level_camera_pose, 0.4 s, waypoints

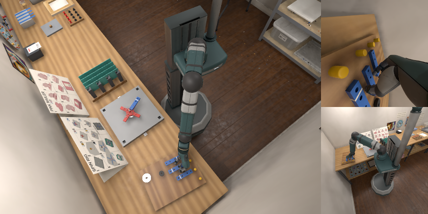R 14 1265 165, -51 82 -26, 45 0 -89, 21, tips 15 22 124, 16 72 126, 6 43 75. Base. Camera 2100, -7 90 42, 100 8 0
R503816291449582474545500411021t500500500i500500500m500500500 B500500500

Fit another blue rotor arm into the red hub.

R504817291448581473546500411015t500505500i500494500
